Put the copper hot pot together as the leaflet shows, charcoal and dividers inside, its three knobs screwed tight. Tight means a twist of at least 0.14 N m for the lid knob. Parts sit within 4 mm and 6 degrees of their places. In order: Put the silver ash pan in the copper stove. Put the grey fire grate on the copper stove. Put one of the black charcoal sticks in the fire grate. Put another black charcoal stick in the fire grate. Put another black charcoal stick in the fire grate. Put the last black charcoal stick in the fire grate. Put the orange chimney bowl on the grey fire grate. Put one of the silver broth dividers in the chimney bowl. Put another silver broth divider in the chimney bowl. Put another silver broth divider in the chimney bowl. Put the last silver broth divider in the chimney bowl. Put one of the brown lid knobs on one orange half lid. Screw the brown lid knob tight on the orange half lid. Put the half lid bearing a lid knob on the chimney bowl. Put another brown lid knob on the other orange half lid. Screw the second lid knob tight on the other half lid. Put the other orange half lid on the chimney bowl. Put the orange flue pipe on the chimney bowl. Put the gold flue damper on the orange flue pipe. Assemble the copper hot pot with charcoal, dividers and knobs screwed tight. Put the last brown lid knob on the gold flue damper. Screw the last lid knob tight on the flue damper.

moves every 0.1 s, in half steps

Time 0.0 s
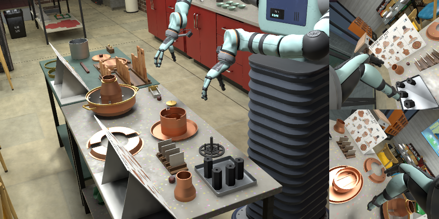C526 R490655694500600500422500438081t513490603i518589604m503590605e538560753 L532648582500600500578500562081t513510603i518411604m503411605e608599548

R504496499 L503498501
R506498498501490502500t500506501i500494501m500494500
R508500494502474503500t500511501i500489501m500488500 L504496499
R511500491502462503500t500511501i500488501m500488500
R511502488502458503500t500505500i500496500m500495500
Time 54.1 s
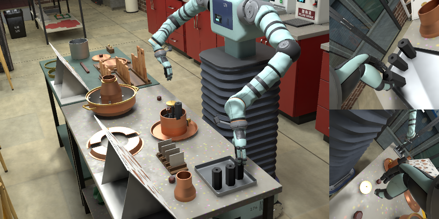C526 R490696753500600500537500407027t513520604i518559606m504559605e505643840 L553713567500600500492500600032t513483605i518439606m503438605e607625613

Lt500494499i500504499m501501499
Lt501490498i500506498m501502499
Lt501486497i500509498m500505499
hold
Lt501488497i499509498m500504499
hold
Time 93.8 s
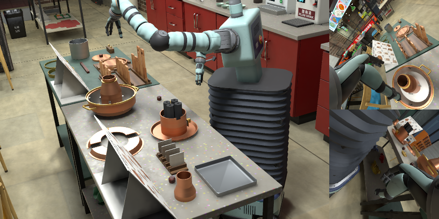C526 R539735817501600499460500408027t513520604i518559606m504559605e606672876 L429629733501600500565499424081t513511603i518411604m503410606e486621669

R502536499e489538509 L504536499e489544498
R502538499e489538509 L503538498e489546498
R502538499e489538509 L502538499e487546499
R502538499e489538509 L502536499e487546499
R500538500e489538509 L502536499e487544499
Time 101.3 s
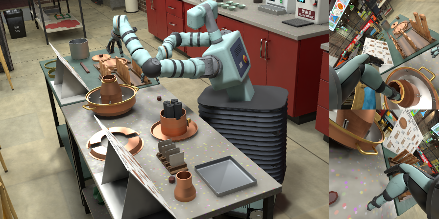C526 R464713782500600500405500532081t513489603i518589604m504590605e507671847 L426657747501600501565500424081t513511603i518411604m503410606e475655680

hold
hold
hold
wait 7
B497503500
B490513500
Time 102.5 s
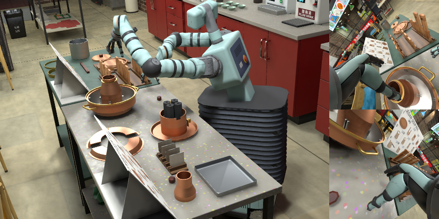C526 R465713781500600499405500532081t513489603i518589604m504590605e507671846 L426657747501600500565500424081t513511603i518411604m503410606e475655679

B482523499
B478526499
B481522499
B491512500
hold
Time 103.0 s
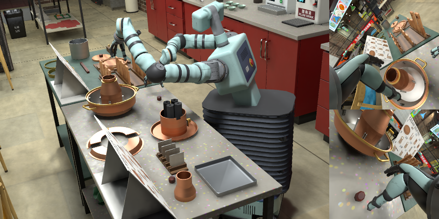C526 R469712766500600501405499532081t513489603i518589604m504590605e511671833 L431656731500600502565501424081t513511603i518411604m503410606e478655666

hold
hold
hold
hold
hold
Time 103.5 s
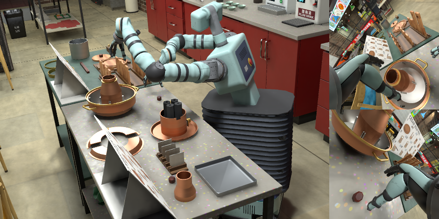C526 R469713768500600500405500532081t513489603i518589604m504590605e511671833 L430656733500600501565500424081t513511603i518411604m503410606e479655666

hold
hold
hold
hold
hold
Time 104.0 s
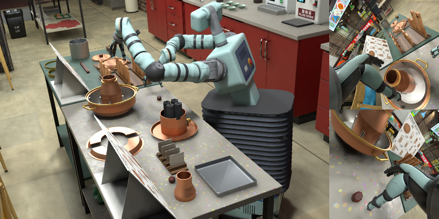C526 R469713768500600500405500532081t513489603i518589604m504590605e511671833 L430656733501600501565500424081t513511603i518411604m503410606e479655666

hold
B502498500
B508490499
B517479498
B522474497
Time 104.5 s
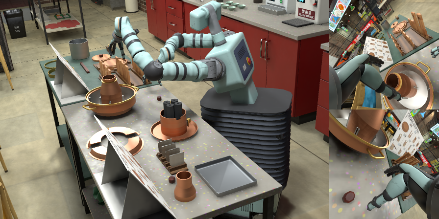C526 R466713776500600500405500533081t513489603i518589604m504590605e509672840 L428656741500600501564500423081t513511603i518411604m503410606e476655673

B519477497
B511486498
hold
hold
hold
